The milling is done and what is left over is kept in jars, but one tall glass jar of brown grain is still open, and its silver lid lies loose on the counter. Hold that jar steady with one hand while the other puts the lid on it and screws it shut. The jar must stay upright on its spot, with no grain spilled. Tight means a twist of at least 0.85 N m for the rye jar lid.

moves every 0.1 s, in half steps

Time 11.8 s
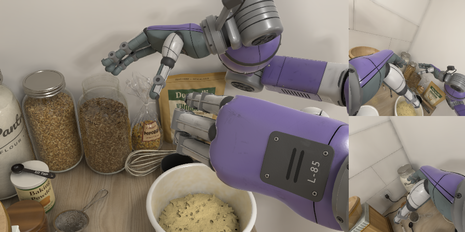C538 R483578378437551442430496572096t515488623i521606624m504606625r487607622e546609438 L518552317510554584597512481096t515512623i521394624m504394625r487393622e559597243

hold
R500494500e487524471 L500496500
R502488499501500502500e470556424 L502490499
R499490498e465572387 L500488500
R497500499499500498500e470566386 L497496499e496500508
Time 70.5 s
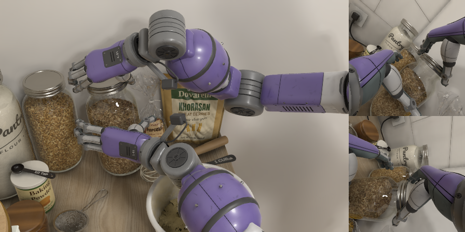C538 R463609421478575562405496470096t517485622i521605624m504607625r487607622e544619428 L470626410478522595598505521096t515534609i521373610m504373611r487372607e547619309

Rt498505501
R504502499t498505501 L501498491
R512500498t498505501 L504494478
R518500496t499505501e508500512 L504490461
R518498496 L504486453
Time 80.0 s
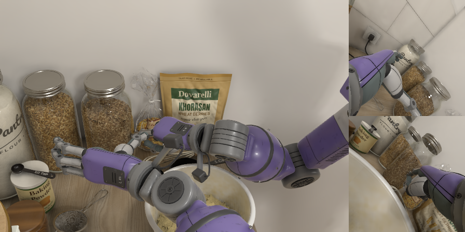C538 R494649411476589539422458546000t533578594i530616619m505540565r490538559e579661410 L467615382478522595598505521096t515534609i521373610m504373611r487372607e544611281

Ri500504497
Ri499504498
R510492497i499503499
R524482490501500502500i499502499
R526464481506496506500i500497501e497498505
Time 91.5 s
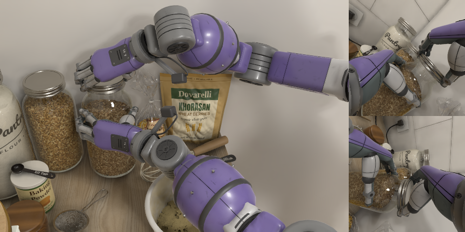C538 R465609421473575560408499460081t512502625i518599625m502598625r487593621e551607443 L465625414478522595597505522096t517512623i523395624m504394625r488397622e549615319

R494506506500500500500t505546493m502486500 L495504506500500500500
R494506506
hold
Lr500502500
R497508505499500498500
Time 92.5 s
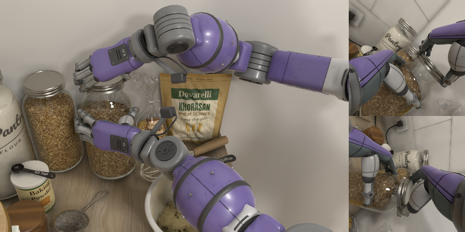C538 R464608421472575560408498460081t513502625i520599625m504599626r487593621e551607443 L465625414478522595597505522096t517515622i522393624m504393625r487395622e548615318

Lt500502499i500499499m500498499r500498500
Lt500503499i500497499m500496498r500497499
Lt499508495i499491494m500492495r500490494
Lt498511493i499485488m500488492r500489493
Li499488491
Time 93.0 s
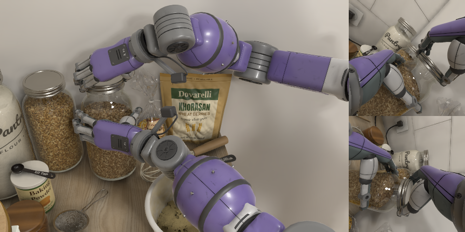C538 R464608421472575560408498460081t513502625i520599625m504599626r487593621e550607442 L465625414477521595597505522096t516523618i522385618m504384620r487386617e549615319

Lt499504497i499494496r500493496
Li500500501m500499499
Lr500497498
Li500501501
Rt505545493
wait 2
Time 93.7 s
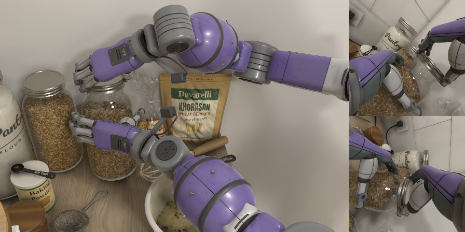C538 R464608421472575560408498460081t513502625i520599625m504599626r487593621e550607442 L465625414477522595597505522096t515527615i521379615m504379616r487378612e549615319

L495504506
L494506508
hold
hold
hold
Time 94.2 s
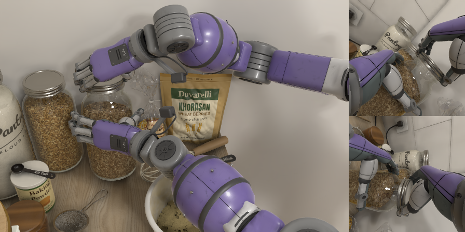C538 R464608421472575560408498460081t514502625i520599625m504599626r487593621e550607442 L465625415478522595597505522096t515527615i521379615m504379616r487378612e549615320

R498506501t502524499i500485502m500493500 L503498476e486500454
R502502493t500499500i500499500m500499500 L512494450e475500414
R502496480i500501500m500501500r500501500 L512494431e476500397
R506490473t500499500i500501500m500501500r500502500 L514492433
R507478470t499499500i500502500m500502500r500503500 L513490450
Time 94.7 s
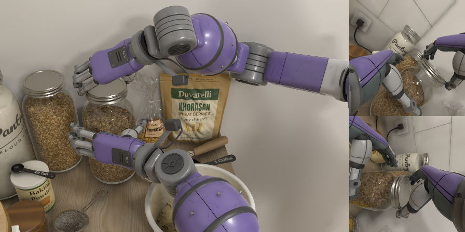C538 R465607417473575560408499460087t514499625i520602625m504600625r487595621e549606441 L467623401477522595597505522096t515527615i521379615m504379616r487378612e545616302

R509474474t499499500i500501500m500503500r500504500 L509492474
R505476482t500490499i500503500m500505500r500511500 L502496493
R503482489t501490499m500505500r500508500 L499500498
R501488496i501502500m500503500r500506500
R501496497t501497499r500503500
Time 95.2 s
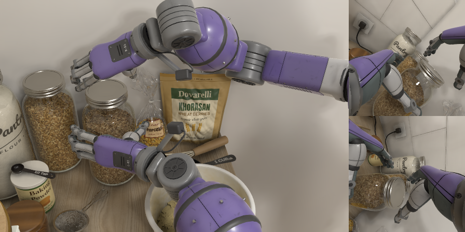C538 R466602413473575560408499460096t514489623i521606624m504606626r487605621e546604438 L468622399477522595597505522096t515527615i521379615m504379616r487378612e544615298

hold
hold
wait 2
L501500497
L503498497
hold
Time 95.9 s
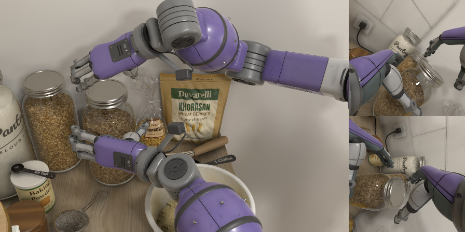C538 R467602413473575560408499460096t515488623i521604625m504606626r487607621e546604438 L469622399478522595597505522096t515527615i521379615m504379616r487378612e544615297

hold
hold
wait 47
Re497512490
Re491530478
Re487542466
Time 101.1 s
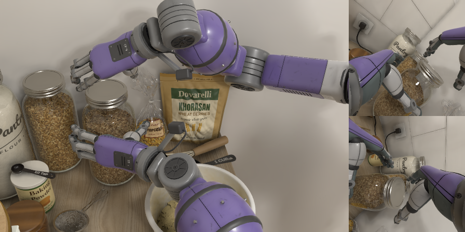C538 R467602413473575560408499460096t515488623i521604625m504606626r487607621e545607436 L469622399478522595597505522096t515527615i521379615m504379616r487378612e545615297

Re485544459
R500498500e486542454
Re485540452
Re488530462
hold
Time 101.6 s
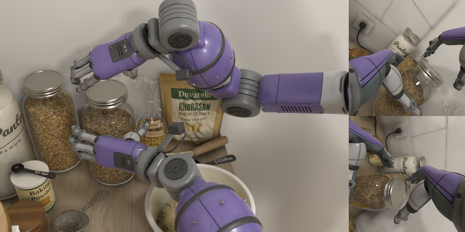C538 R466602413473575560408499460096t515488623i521604625m504606626r487607621e541617425 L469622399478522595597505522096t515527615i521379615m504379616r487378612e544616297

hold
hold
hold
R502502499500480500500 L492510509499514498500t500502498i500498498m500497498r500498498
R504506499499462498500 L487518519499524498500
R505510503499452498500 L487516531498522501500
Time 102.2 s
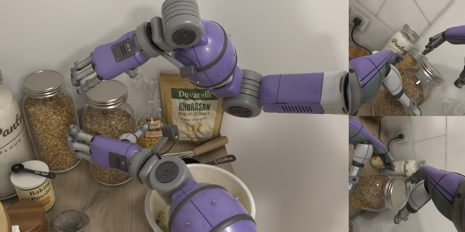C538 R467602413466575556414499449096t515488623i521604625m504606626r487607621e543619427 L467624401486522597599504514096t515529613i521378614m504377615r487377611e544613299

R504512501499450498500 L490512543498514501500
R506512500499450498500 L494508542
R505514503501452497500 L498506534
R503518503500452500500 L499504517
R501520504500456500500 L498500507
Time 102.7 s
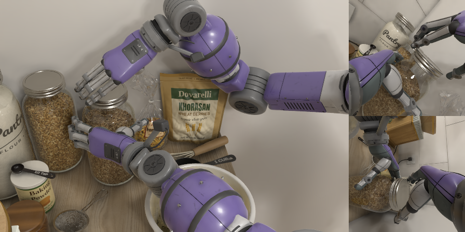C538 R467606412445575537445501417096t515488623i521604625m504606626r487607621e550621434 L467626410492523597600505507096t515529613i521377613m504376614r487377610e545610311

R501514502500472500500
hold
hold
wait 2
R500500500
Rt500508502i500497501m500498500r500496500 Lt500499501i500503502m500503502r500502502
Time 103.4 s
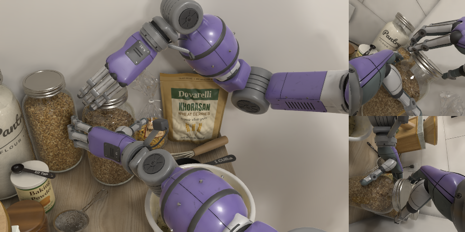C538 R467607412441575530456501410096t515488623i521604625m504606626r487607621e551622436 L466626410492523597600505507096t515529613i521377613m504376614r487376610e545610311

R502500499t500510502i500495501m500495500r500494500 Lt500497502i500505504m500505504r500504504
Rt500509501i500497501r500494500 Lt500497502m500505504r500504504
Rt500505500i500502500m500496500r500494500 Lt500497502i500505504m500505504r500506504
Rt500499500m500496500r500494500 Lt500497502i500506504m500506504r500507504
Rm500496500r500494500 Li500506504m500506504r500507504
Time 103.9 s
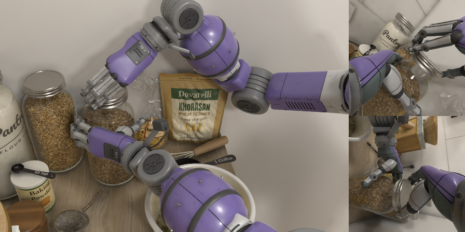C538 R467607412441575530456500410089t515497624i521603625m504600625r487597621e551622436 L466626410492523597600505507096t515525616i521385619m504384620r487384616e545610311

Rm500495500r500494500 Lt500497502i500507504m500506503r500505503
R501500502t500509501i500497501m500498500r500501500 Lt500496502i500507504m500506503r500505503
Rt501527501i499487503m500494500 Lt500496503i500503502m500506503r500505503
Rt502543497i499477504m500488500 Lt500496502i500502500m500500499r500505502
Rt502545495i499474504m500485500 Lt500496502m500499499r500505501
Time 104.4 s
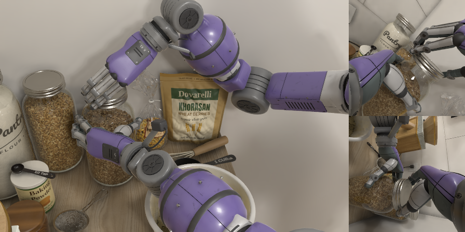C538 R467607412441575530456500410083t515501625i521601626m504599625r487596621e551622436 L465626409491523597600505508096t515520619i522388621m504390624r487392621e545610311

Rt502544493i499474503m501483499r500499500 Lt500493503r500505500
Lt500496501i499508503m500501500r500502501
Rt502544494 Lt500491503i499512505m500503501r500503501
Lt500485504i498515505m500505501r500505501
Lt500483504i498514505m500505501r500504501
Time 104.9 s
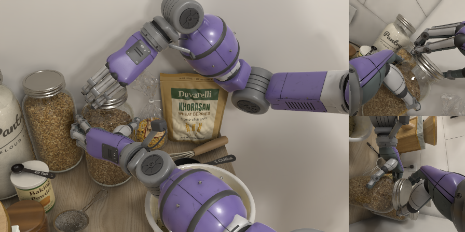C538 R467607412441575529456500410082t515502625i521599626m503598625r487595621e551622436 L465626409491523597600505508096t515517621i522390623m504390623r487394621e544610311

Lr500505501
hold
Li498515505r500506502
R500504500
R500506500
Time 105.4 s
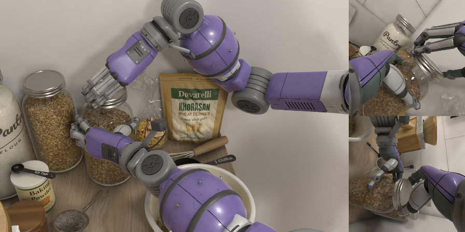C538 R467607412441575529456500410082t514502625i521599626m503598625r487595621e551622436 L465626409491523597600506508096t515515621i522389622m504390623r487393621e544610311

R500512500
R501516502 Lt501486503r500504501
R499522503
R496526501501502496500
R496524499501512496500t507544494i500476503
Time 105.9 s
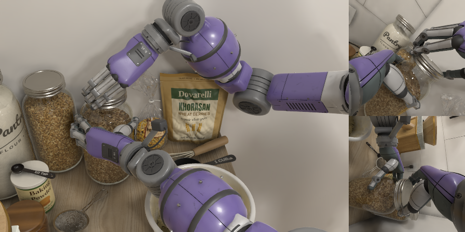C538 R467608412440575529455499411082t511502625i520600626m502599625r487595621e552623436 L465626409490523597599506508096t515514622i522389622m504389623r488392621e545610311

R496522501503522495500t506544494i500475503m502485500
R496522499503528495500 Lt500488502m499507501
R495522497503532495500 L508504506501502497500
R495520497503536495500
R495520497505538494500
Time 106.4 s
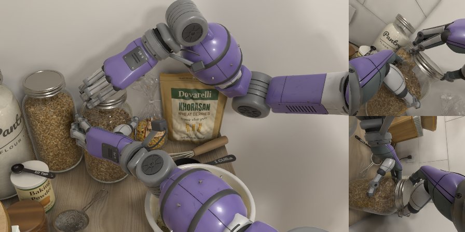C538 R467609412449575542435498424082t510502625i519600626m502599625r487595621e550624433 L465626409491523597600506508096t516514622i523388622m504389623r488392621e545610311

R496520499505538494500
R494520500503540495500e482504470
R494520500503542495500
R494518500503544495500
R493520498502542493500
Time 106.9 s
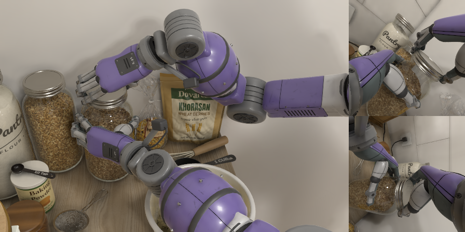C538 R467609412466576556413498451082t511502625i519600626m502599625r487595621e545624426 L466626410491523597600505508096t516513622i523388622m504389623r487392621e545610312

R493520498502542493500 Lt499490502m500507502r500506502
R494520500502540493500
R494518500503538495500
R496518501502536493500
R496520501502536493500 Lt496490502r500506502
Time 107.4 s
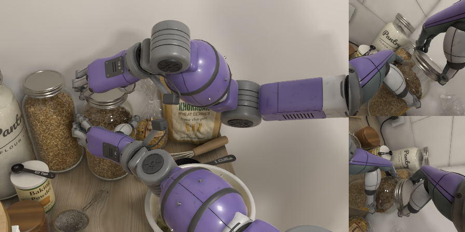C538 R467609411487576564402497483082t511502625i519600626m502599625r487595621e540621419 L466626410491523597600505508096t517514622i522389622m504390624r487393622e545610312

R496520501502534493500
R496518501502528493500
R496514501501518491500
R496508501
R497504499
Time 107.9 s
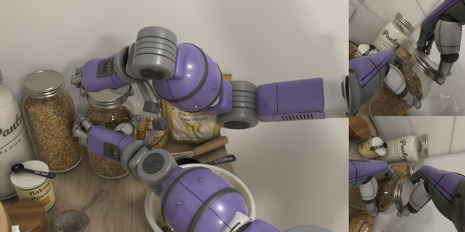C538 R467609412500576565400498502082t512502625i519600626m502598625r487595621e537618414 L466626410492522597600505507096t517514622i522390623m504391624r487394622e545610312

R497500499 Lt494489502m501505500r501504501
hold
hold
R499502498t502545493i500476503 Lt492489502
R499502498499500498500
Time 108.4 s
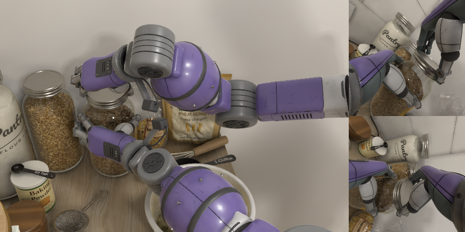C538 R467608411501576565400500503082t514502625i520599626m503598625r487595621e536617413 L466626410492522597600504508096t518515622i521391623m505392624r488395623e545610311

hold
hold
R498500501t501535497i499482503m501490500 Lt494491502i500509503m500502501r500502500
R497498499t500512500i500494501m500496500 Lt498497501i500503501m500501500r500501500
R497498499t500499500i499500500m500501500r500501500 Lt500501500i500499500m500499500r500499500
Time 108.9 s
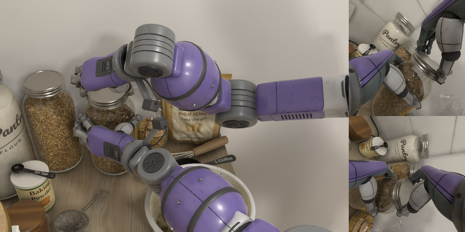C538 R467608411502576565400500502083t514501625i521600626m503598625r487595621e536617413 L466626410492522597600504508096t517516621i522391623m505393624r488396623e545610311

R497498499499498498500t500499500i500501500r500502500 Lt500501499i500498499m500498499r500498499
R499498498500488500500t500499501i500501500m500502500r500503500 Lt500501499m500497499r500497499
R504498499500474500500t501500501i500501500m500502500r500503500 Lt500502499i500495498m500497498r500496498
R507500502500452500500t501494499i500502499m500505500r500507500 Lt499505497i500487493m500494496r500491495
R508502506499432498500t501491498i500503499m501506500r500509500 Lt500510494i500486491m500488492r500489493
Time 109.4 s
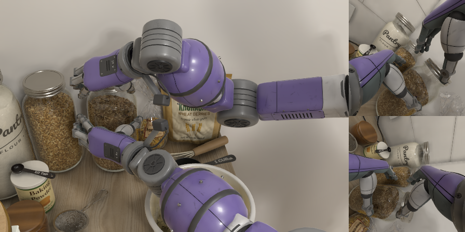C538 R467607411490576565401500484090t514497625i521602626m502602625r487600621e539619417 L466626410492523597600505507096t517519620i521387621m505388621r488390620e545610311

R511502507499414498500t501491498 Lt499511493i500492493m500489493r500487491
R511502509500408500500i500504499m501502500 Lt497507495i500494494
R509500510498410501500 Lt498503497m499497498r500494496
R505500509498420501500
R500500508498440501500i500501500
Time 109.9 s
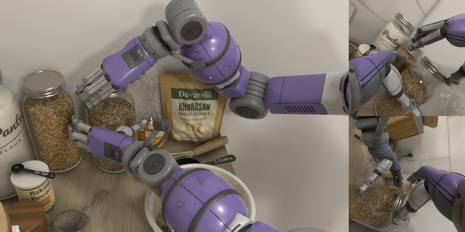C538 R468607412448576540439501421096t517485622i521605624m503606625r487607621e549623433 L466626410492523597600505507096t515530612i521377613m504377614r488377611e545610311

R498502507500460500500t497503501
R497504503500478500500
Rt496504501
Rt496505501
hold
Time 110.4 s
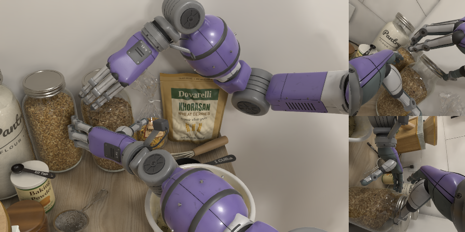C538 R468607412441575530456500410096t516486623i521604625m503606625r487607621e551623435 L466626410492522597600505507096t515530612i521377613m504377614r488376611e545610311

Rt497504501
L500500500
hold
Rt498504501
hold
hold
